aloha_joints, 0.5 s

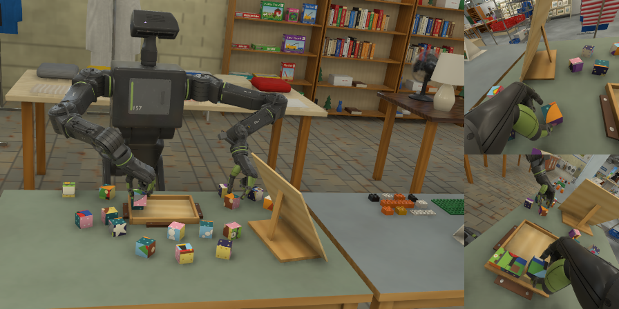R joints 77 21 -72 52 108 -82 -54, 561 -85 80, -20 1 -98, 9 100 -1, 23, tips 15 19 125, 15 71 125, 7 43 68, -10 41 61, -22 40 55. L joints 80 66 -97 118 36 -59 111, 510 258 48, 21 -35 -91, -85 -53 0, 29, tips 15 -17 125, 15 -77 126, 6 -44 74, -10 -40 66, -21 -39 59. Torso joints 321. Base. Camera 2011 -310 742, -89 32 -33, 30 95 11
[1.388, 1.143, -1.693, 2.058, 0.625, -1.026, 1.933, 0.30, 0.015, -0.017, 0.125, 0.015, -0.077, 0.126, 0.006, -0.044, 0.074, -0.010, -0.040, 0.066, -0.021, -0.039, 0.059, 1.352, 0.369, -1.249, 0.910, 1.892, -1.423, -0.949, 0.24, 0.015, 0.019, 0.125, 0.015, 0.071, 0.125, 0.007, 0.043, 0.068, -0.010, 0.041, 0.061, -0.022, 0.040, 0.055, 0.321, 0.000, 0.000, 0.000]

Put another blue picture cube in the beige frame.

[1.337, 1.132, -1.702, 2.031, 0.568, -0.990, 1.959, 0.08, 0.015, -0.022, 0.124, 0.015, -0.070, 0.125, 0.006, -0.044, 0.074, -0.010, -0.040, 0.065, -0.021, -0.039, 0.059, 1.284, 0.391, -1.247, 0.938, 1.868, -1.378, -0.976, 0.08, 0.015, 0.022, 0.124, 0.015, 0.068, 0.125, 0.007, 0.043, 0.069, -0.010, 0.041, 0.062, -0.021, 0.040, 0.055, 0.321, 0.000, 0.000, 0.000]
